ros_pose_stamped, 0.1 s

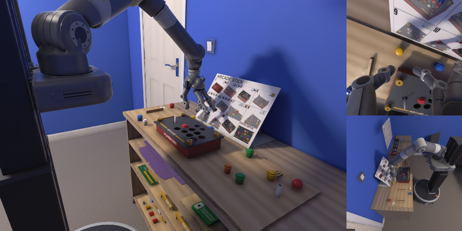R 648 163 111, -1 -1 -100, 26 -96 0, 45, tips 0 -36 176, 30 123 159, 0 33 178, -30 120 161. Base. Camera -5 -688 477, 49 79 -36, 85 -53 1
pose: {position: {x: 0.6481, y: 0.1627, z: 0.1113}, orientation: {x: 0.991, y: 0.133, z: -0.008, w: 0.003}}
gripper: {position: 0.0451}
thumb: {thumb_x: 0.0000, thumb_y: -0.0356, thumb_z: 0.1758}
index: {index_x: 0.0303, index_y: 0.1227, index_z: 0.1589}
middle: {middle_x: 0.0000, middle_y: 0.0328, middle_z: 0.1783}
ring: {ring_x: -0.0303, ring_y: 0.1196, ring_z: 0.1614}
base: {forward: 0.0000, left: 0.0000, turn_left: 0.000}

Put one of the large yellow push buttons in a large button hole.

pose: {position: {x: 0.6715, y: 0.1836, z: 0.0931}, orientation: {x: 0.999, y: 0.047, z: 0.000, w: -0.001}}
gripper: {position: 0.0460}
thumb: {thumb_x: 0.0000, thumb_y: -0.0356, thumb_z: 0.1764}
index: {index_x: 0.0303, index_y: 0.1257, index_z: 0.1559}
middle: {middle_x: 0.0000, middle_y: 0.0331, middle_z: 0.1784}
ring: {ring_x: -0.0303, ring_y: 0.1226, ring_z: 0.1584}
